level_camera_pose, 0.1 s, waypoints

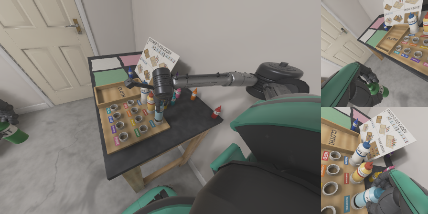R 17 354 351, 1 100 0, 13 0 99, 34, tips 15 23 124, 21 71 126, 4 72 126, -12 65 122, -28 67 110. L -362 240 145, 0 100 1, 16 1 -99, 24, tips 15 -26 125, 21 -64 126, 4 -65 125, -12 -59 122, -28 -61 109. Base. Head -35 40. Camera 486, 5 71 70, 100 -7 0
R504588338501600500513500599034t500500500i500500500m500500500r500500500l500500500 L410560286500600501516501401024t500500500i500500500m500500500r500500500l500500500 B500500500 E500500

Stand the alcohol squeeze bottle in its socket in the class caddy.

R505590338501600500513500599018t500511498i500495499m500497499l500502500 L410560286500600501516501401009t500496499i499503499m499502500l500499500 E499500
